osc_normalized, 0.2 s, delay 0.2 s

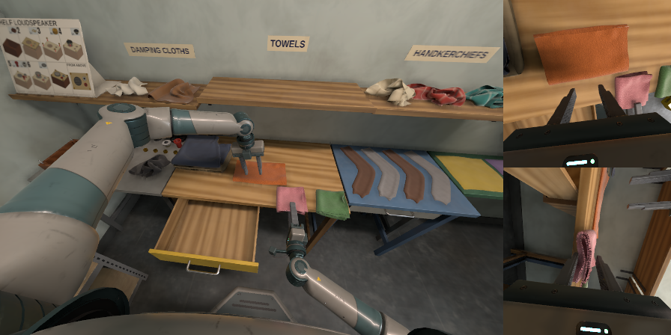R 521 -135 800, 98 -1 -17, 17 -1 98, 44. L 646 50 892, 0 -16 -99, -1 -99 16, 56. Base. Camera 134 7 1487, 67 7 -74, 10 -100 0

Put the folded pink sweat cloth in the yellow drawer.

[-0.003, 0.002, -0.020, 0.000, 0.000, 0.000, 0.57, 0.000, 0.000, 0.000, 0.000, 0.000, 0.000, 0.13, 0.000, 0.000, 0.000]
